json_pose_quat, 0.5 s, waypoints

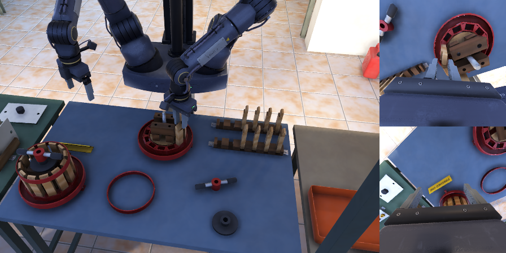R 393 -310 247, -1 0 -100, 56 83 0, 100. L 438 49 152, -1 1 -100, -57 -82 0, 25. Base. Camera 1242 119 931, -71 -3 -70, -5 100 0
{"right": {"position": [0.393, -0.310, 0.247], "rotation": [0.003, -0.294, -0.956, 0.002], "gripper": 0.100}, "left": {"position": [0.438, 0.049, 0.152], "rotation": [0.002, -0.954, 0.299, 0.006], "gripper": 0.025}, "base": [0.000, 0.000, 0.000]}

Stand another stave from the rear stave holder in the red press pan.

{"right": {"position": [0.393, -0.309, 0.247]}, "left": {"position": [0.433, 0.088, 0.179], "rotation": [0.000, -1.000, 0.007, 0.005], "gripper": 0.030}}
